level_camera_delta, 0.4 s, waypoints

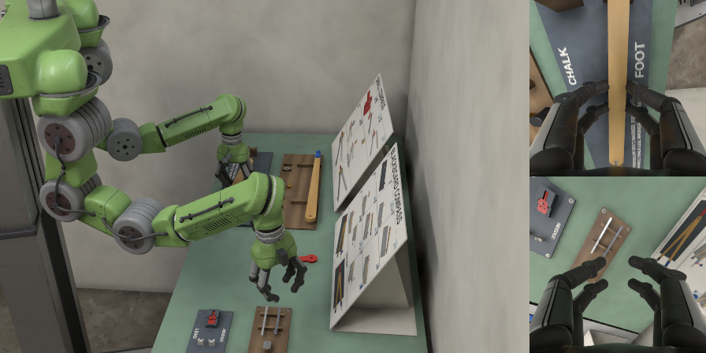R 0 912 1084, 11 99 9, 88 -14 46, 29, tips 18 -23 147, 18 22 147, -18 22 147, -18 -23 147. L -125 1009 1675, 1 100 0, -97 1 24, 16, tips 18 15 146, 18 -17 146, -18 -17 146, -18 17 146. Base. Camera 1035, -2 51 86, 100 4 0

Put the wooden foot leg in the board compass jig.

R500501500500499500499t500500499i500501500m500501500r500500500 L500500500500500500512t500526506i500484505m500484505r500521506 B500500500
